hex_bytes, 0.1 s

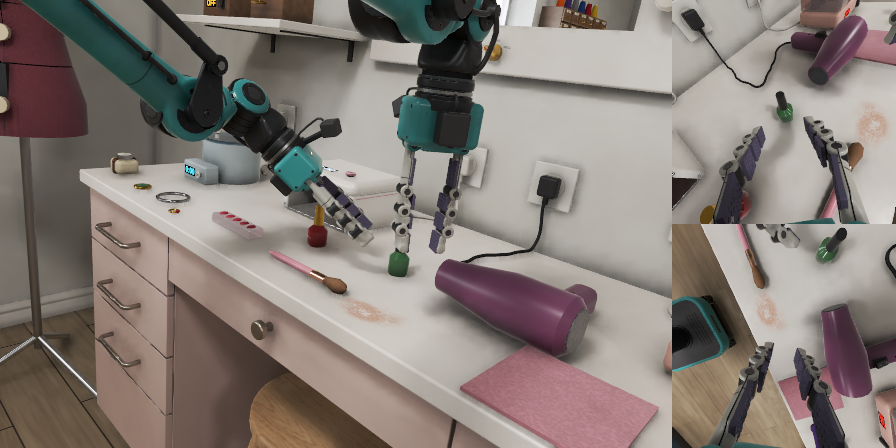R 125 194 609, 0 100 0, 98 0 20, 33. L 66 249 790, 77 64 -2, -4 1 -100, 60. Camera 319, 3 30 95, 99 -11 0

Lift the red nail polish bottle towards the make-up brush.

8427A57E5800800800B7778779774F8A97FD7747C2
